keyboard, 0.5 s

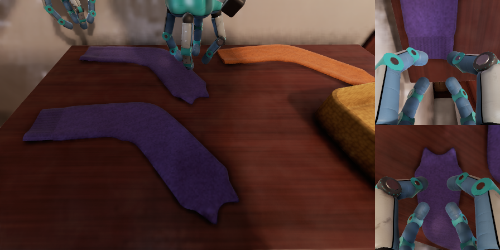R 10 168 304, 1 100 0, -97 1 24, 34, tips 0 -24 123, 24 0 123, 0 24 123, -24 0 123. L -264 160 456, 1 100 0, 68 -1 -74, 34, tips 0 24 123, 24 0 123, 0 -24 123, -24 0 123. Base. Head 0 51. Camera 1013, 0 78 63, 100 0 0

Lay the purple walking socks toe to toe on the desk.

R> f15 L> f15
